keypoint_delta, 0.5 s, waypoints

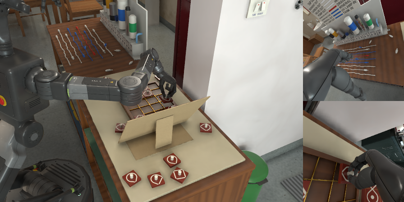R 86 840 1136, -7 95 -30, 100 9 4, 4, tips 16 36 124, 24 57 125, 6 55 124, -10 42 56, -22 42 51. L -538 513 1483, 0 100 0, -52 0 -86, 96, tips 15 12 123, 21 -106 124, 4 -106 125, -13 -107 122, -28 -104 102. Base. Camera 926, 1 61 79, 100 -1 0

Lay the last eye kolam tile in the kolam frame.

R501511497504501505495500504t501513495i498492497m500494498r499501500l500500500 L500500500500500499500500499 B500500500
